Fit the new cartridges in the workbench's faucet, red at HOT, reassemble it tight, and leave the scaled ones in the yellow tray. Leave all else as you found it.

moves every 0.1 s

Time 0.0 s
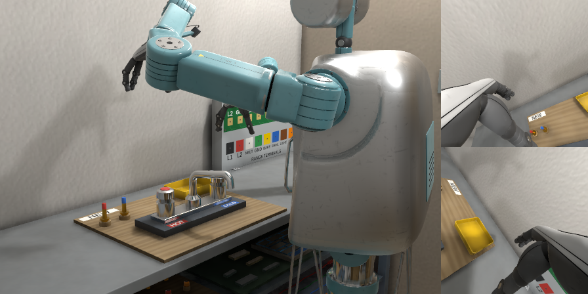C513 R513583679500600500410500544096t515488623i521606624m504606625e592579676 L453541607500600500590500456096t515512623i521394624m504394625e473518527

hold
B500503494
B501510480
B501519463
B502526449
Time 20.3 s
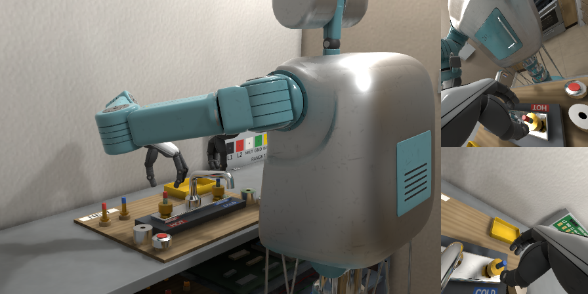C513 R499600624500600500466500594045t515517624i524577625m507577625e559557652 L464600586501600500401501513045t515483624i524424625m507423625e450551524

Re499492502 L501499500500557501500e513481545
L501500500500555501500e511469538
R500500500500500500500e498491502 L499500500500548501500e511467530
R500501499e498492501 L499500500500536501500e509474521
Re499495500 L499501499500520501500
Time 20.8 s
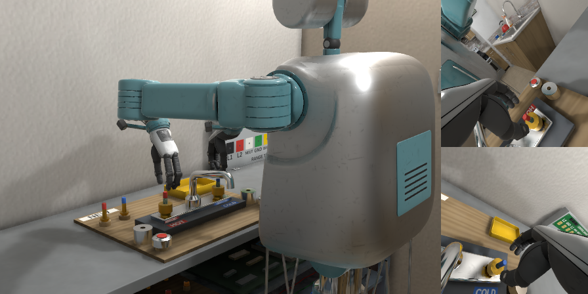C513 R500601624500600500466500594045t515517624i524577625m507577625e558553653 L464600587500600500448500585045t515483624i524424625m507423625e456538542

Le502492504
hold
L500501501
hold
hold
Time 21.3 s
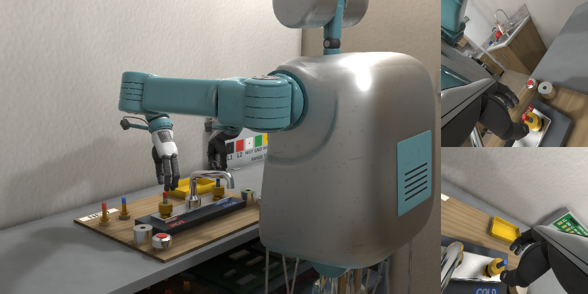C513 R499601624500600500466500594045t515517624i524577625m507577625e558553653 L464601586500600500453500588045t515483624i524424625m507423625e457537543

hold
R500510501t500501500i500499500m500499500e500498500 L500510500t500499500
R499521501t500505500i500498500m500497500e499496500 L500521500t500495500i500502500m500502500
R499529501t500501500m500498500e497495499 L500530501t500499500
R499531500t500505499i500497499m500497499e497500498 L500532501t500495500i500502500m500502500
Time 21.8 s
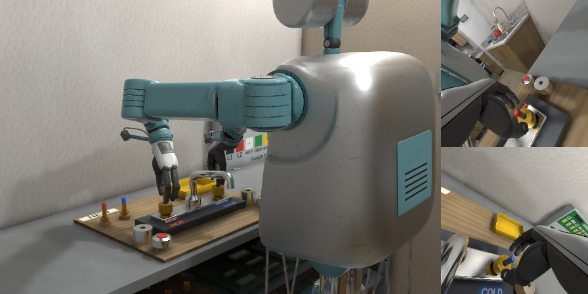C513 R499610624500600500466500594040t515520624i524575625m507575625e558552653 L464610587500600500453500588040t515480624i524425625m507425625e458541544

R499526501t500501500i500498500m500498500e499506498 L500525500t500499500
R500517500t500504500i500496500m500495500e500507498 L500516500500500500500t500496500i500506500m500504500
R500508500t500498500 L500508501t500496500i500504500m500504500
Ri500496500m500495500 Lt500501500i500504500m500504500
Ri500496500m499500500 Li500499500m500504500
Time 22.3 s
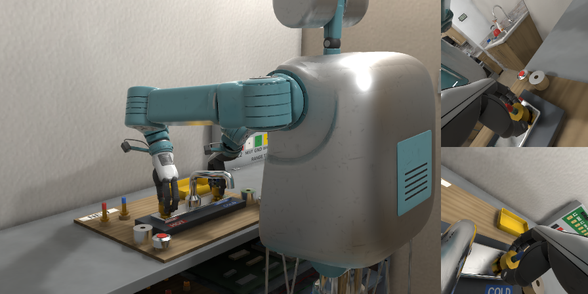C513 R499616624500600500466500594035t515520624i524570625m507569625e557554652 L464616587500600500453500588034t515478624i524429625m507429625e459545546

R500500500500497500500i500496500m500501500 L500500500500497500500t500495499i500502500m500502500
R500500500500482500500t501506500i500498500m500496499 L500500500500481500500t501484497i499507499m500506498
R500500500500464500500t501516497i499494498m500491497 L500500500500464500500t502480495i499509498m499508497
R500499499500452500500t501518496i499492498m500491497e532481525 L500499500500452500500t502482496e485503473
R500499499499446500500 L501499500500446500500t503482496i499510498m500508498
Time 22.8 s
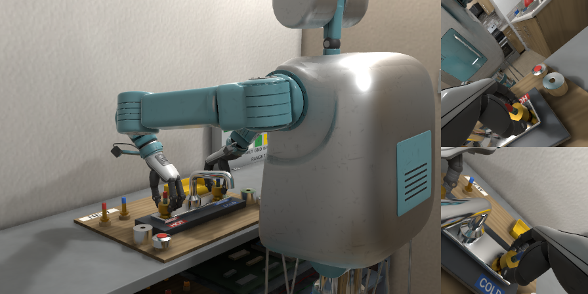C513 R499616624500600500422500563030t516523624i524568625m506568625e566550658 L464616587499600500414500551030t514476624i524430625m506431625e455547539

R500499500499443500500t500518496i499491498m500491497e537477521 L501499500500443500500t503481495m500508497e481500456
R501499500499444500500t500521494i498490497m500490496 L500499499501444499500
R501500499499449500500t501523493i498489497m499489496e516472508 L500499499501450499500t502479494i498510497m500508497e486497453
R501500499499455500500 L501499500500456499500t503476493i498511497m500509497
R501500499499461500500m500488496e488460495 L501499500500461500500t504474492i498513497m500511496
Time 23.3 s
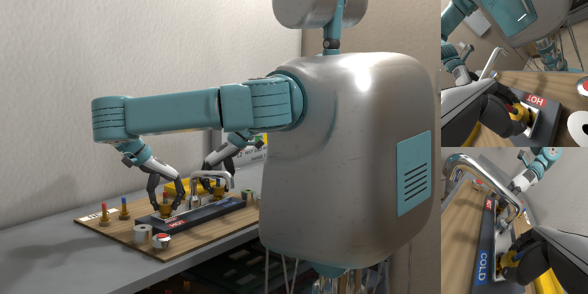C513 R499616624501600500402501482029t516524624i524569625m505568625e577536665 L464616587500600500405500469030t514476624i524431625m506432625e447546516

R501500500499469500500 L501499500500469500500i498512497
R500499501500477500500e488479493 L501499500500477500500
R499499500501481501500 L501499500500480499500
R500499500500480501500 L501500500500480500500
R500499500500479500500e510535505 L501500500500480500500e498490488
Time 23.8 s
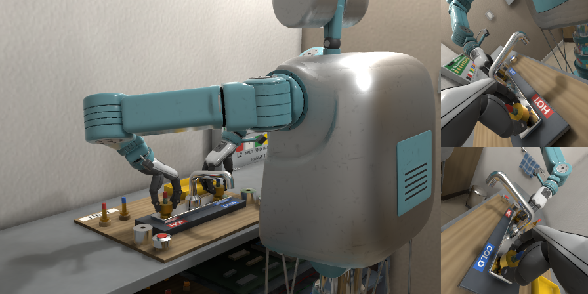C513 R499616624500600500421500438030t516524624i524568625m506568625e574531663 L464616587500600500432500427030t514476624i524431625m507432625e446544506

R500499500500478500500t499519494i499490497m500490496e508537503 L501500500500479500500t504478494i498510498m499508498e498484491
R500499500500476500500t498518496i499491498m500491497e502534499 L501500500500477500500t504482495i499508498m499506498
R500499500500474500500t498516496i499492498e497529496 L501500500500475501500t504484496i499507498m500505498
R500499500500473501500 L501500500500474500500t503486497i499506499m500504499
R500499500500472501500t499514496i499493498m500492497 L502500500500473500500t503488498e500492494
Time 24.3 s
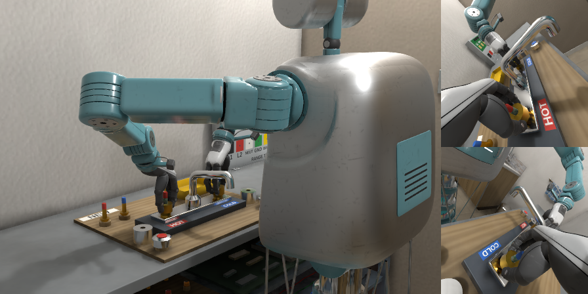C513 R499616624500600500456500410030t515523624i524568625m506568625e574547663 L464616587500600500470500405030t514476624i524431625m506431625e445534502

R500499500500472500500t499514497 L502500500500473500500m500504499e501513490
R500499500500471500500 L502500500500472500500e502528486
R500499500500471500500t499516496i498492498m500491497 L501500500500471500500t505488498i499504499e503532488
R500499501501467500500 L501501500500466501500t505489498m501503499e504535493
R500499501501456501500 L501501500499455501500t506490498
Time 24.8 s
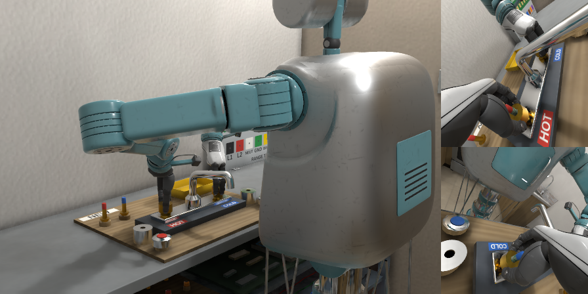C513 R499616624500600500504500400030t515523624i524568625m506568625e562550656 L464616587500600500517500402031t513476624i523431626m506431625e446546497

R500499501500447501500 L500500501500446501500t506491498
R500500500500443500500e457495462 L500500501500443501500t505490498m500505499
R499500500501444500500t500510498i499495499m500494498 L501500501500444501500t502494499i500504499m500503499
R499499500501449500500t500502500i500499500m500499500 L501500501500448501500t500499500i500501500m500501500
R500499500501466500500t500499500i500501500m500501500 L501500501500466501500t499500500i500499500m500499500
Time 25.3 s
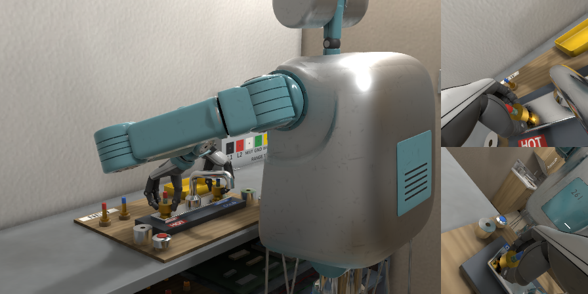C513 R499616624500600499588499452032t516522624i524569625m506569625e543549639 L464616587501600501594500465033t514477625i524430626m506429626e450560513

R500500501501501500500t499499500i500501500m500502500e499496500 L500500501499501501500t500501500i500498500m500498500e500498502
R500500501502533500500t499498500i500502500m500502500 L500500500499532501500t500502500i500497500m500498500e492485474
R500500501501550500500t499498500i500502500m500502500 L499500499499550501500t500503500i500497500m500498500
R500501500500555500500t500498500i500502500m500502500 L500501499500555500500t500504500i500497500m500497500
R500501501500556500500e541501537 L500500499500556500500m500498500e495476464
